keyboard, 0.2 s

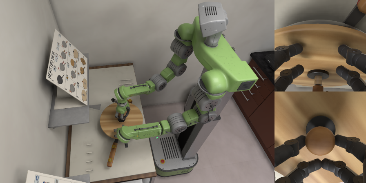R -70 1156 713, 0 100 -1, 54 0 84, 36, tips 19 -25 147, 18 26 147, -18 8 141, -18 -5 141. L -66 1192 611, -9 86 51, -98 1 -19, 50, tips 18 33 146, 18 -33 147, -18 -33 147, -18 33 147. Base. Camera 1327, 2 78 63, 100 -2 0

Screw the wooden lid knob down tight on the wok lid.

R> a4 s5 e21 x15 index 0 -1 0 L> z2
